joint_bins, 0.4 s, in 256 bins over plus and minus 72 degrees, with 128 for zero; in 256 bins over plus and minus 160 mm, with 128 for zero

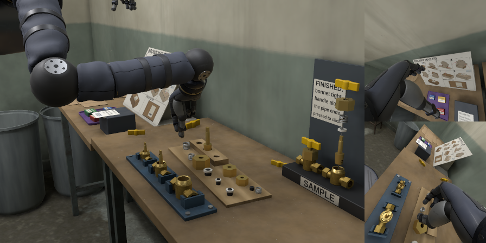R joints -43 35 53 102 92 -84 -78, 229 -513 118, 4 4 -100, 70 71 5, 13, tips 15 27 125, 15 67 125, 7 43 74, -10 40 66, -21 39 59. L joints 93 0 -73 79 53 -98 71, 580 -94 427, 0 0 -100, -100 0 0, 96, tips 15 12 123, 21 -106 124, 4 -106 125, -13 -107 122, -28 -104 102. Torso joints 852. Base. Camera -624 -999 448, 83 47 -30, 48 -88 -3

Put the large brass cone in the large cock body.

162 157 92 94 135 119 107 35 128 128 128 128 128 128 128 128 128 128 128 128 128 128 128 128 128 128 127 128 128 128 255 128 128 128 128 128 128 128 128 128 128 128 128 128 128 128 128 128 128 128
